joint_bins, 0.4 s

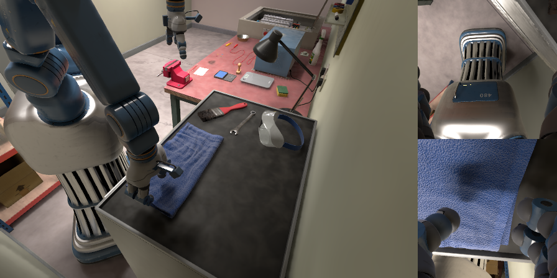R joints 20 16 -41 116 5 36 75, 251 -507 56, 4 4 -100, -73 -68 -5, 50, tips 0 -37 116, 15 35 117, -15 36 118. L joints -37 37 -3 85 -15 70 132, 443 -62 223, 0 0 -100, 0 -100 0, 115, tips 0 72 116, 15 -71 117, -15 -71 117. Torso joints 259. Camera 248 -847 510, 29 67 -68, 93 -36 5

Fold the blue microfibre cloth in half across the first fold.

141 142 137 129 143 115 117 111 128 128 128 128 128 128 128 128 128 128 128 128 128 128 128 128 255 128 128 128 128 128 128 128 128 128 128
